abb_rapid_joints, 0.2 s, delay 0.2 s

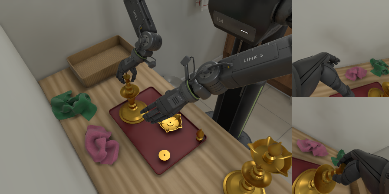R joints 105 34 -128 113 49 -75 117, 530 -172 1071, 4 -8 -100, 90 -43 7, 25, tips 13 20 105, 18 57 105, 3 59 106, -10 54 102, -24 55 92. L joints -56 144 38 110 34 -16 141, 572 81 1178, 6 -64 -77, -100 -9 0, 81, tips 13 10 103, 18 -89 104, 3 -89 105, -11 -90 102, -24 -88 86. Torso joints 882. Base. Camera 815 432 1696, -34 -57 -75, -80 59 -8
T_ROB_R: MoveAbsJ [105.2,33.7,-128.0,113.2,49.1,-74.8,116.9], vmax, fine, tool0;
T_ROB_R: g_MoveTo 25.0;
T_ROB_R: Set_thumb [13.4,20.4,104.8];
T_ROB_R: Set_index [18.1,56.9,104.9];
T_ROB_R: Set_middle [3.4,59.0,106.3];
T_ROB_R: Set_ring [-10.2,54.1,101.8];
T_ROB_R: Set_little [-23.7,55.4,92.1];
T_ROB_L: MoveAbsJ [-55.8,144.1,37.8,109.8,34.1,-15.9,141.4], vmax, fine, tool0;
T_ROB_L: g_MoveTo 80.6;
T_ROB_L: Set_thumb [12.7,10.3,103.3];
T_ROB_L: Set_index [17.7,-89.0,104.3];
T_ROB_L: Set_middle [3.3,-89.5,105.3];
T_ROB_L: Set_ring [-10.5,-90.1,102.1];
T_ROB_L: Set_little [-23.6,-87.9,85.7];
Set_torso [881.6];
Set_base [0.0,0.0,0.0];

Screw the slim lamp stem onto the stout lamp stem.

T_ROB_R: MoveAbsJ [106.3,51.2,-127.3,114.9,48.8,-38.3,62.8], vmax, fine, tool0;
T_ROB_R: g_MoveTo 40.7;
T_ROB_R: Set_thumb [12.8,12.8,104.7];
T_ROB_R: Set_index [18.1,65.9,104.9];
T_ROB_R: Set_middle [3.4,66.4,105.5];
T_ROB_R: Set_ring [-10.2,66.5,101.8];
T_ROB_R: Set_little [-23.4,68.0,91.4];
T_ROB_L: MoveAbsJ [-55.3,144.2,37.5,109.8,34.5,-15.6,141.4], vmax, fine, tool0;
T_ROB_L: Set_thumb [12.6,10.3,103.3];
Set_torso [879.3];
Set_base [0.0,0.1,0.0];
